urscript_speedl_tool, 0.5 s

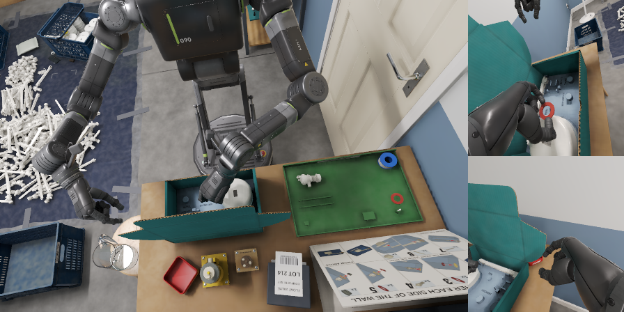R -414 715 179, 60 79 -9, 13 -20 -97, 5, tips 15 38 124, 21 80 126, 5 36 72, -9 33 67, -20 34 62. L -151 824 255, 1 100 1, 75 -1 66, 19, tips 17 -22 107, 17 -69 108, 6 -44 66, -10 -42 59, -22 -41 53. Base. Camera 1776, -10 90 42, 99 11 0

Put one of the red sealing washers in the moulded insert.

speedl(in_tool([0.000, 0.000, 0.000, 0.00, 0.00, 0.00]), a=5) # right
rq_move(242) # right
set_thumb([0.000, 0.000, 0.000]) # right
set_index([0.000, 0.000, 0.000]) # right
set_middle([0.000, 0.000, 0.000]) # right
set_ring([0.000, 0.000, 0.000]) # right
set_little([0.000, 0.000, 0.000]) # right
speedl(in_tool([0.080, -0.070, 0.120, 0.00, 0.00, 0.00]), a=5) # left
rq_move(244) # left
set_thumb([0.000, 0.000, 0.000]) # left
set_index([0.000, 0.000, 0.000]) # left
set_middle([0.000, -0.001, -0.003]) # left
set_ring([0.000, 0.000, 0.000]) # left
set_little([-0.001, 0.000, -0.002]) # left
set_base([0.000, 0.000, 0.000])
